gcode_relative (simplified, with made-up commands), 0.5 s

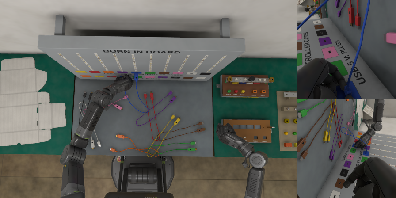R 350 -420 163, 81 0 -58, 0 100 0, 16, tips 15 25 124, 15 69 125, 6 44 74, -10 40 66, -21 39 60. L 618 97 78, 80 2 -60, 4 100 9, 5, tips 20 -32 107, 18 -59 107, 6 -46 63, -10 -43 56, -22 -42 51. Base. Camera 339 -29 1275, 13 -1 -99, 1 -100 1

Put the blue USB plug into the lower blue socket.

T1 G91 G1 X0.0 Y0.0 Z0.0 A0.0 B0.0 C0.0 S16.7
T2 G91 G1 X0.2 Y-0.7 Z0.1 A-0.1 B1.4 C0.0 S0.0
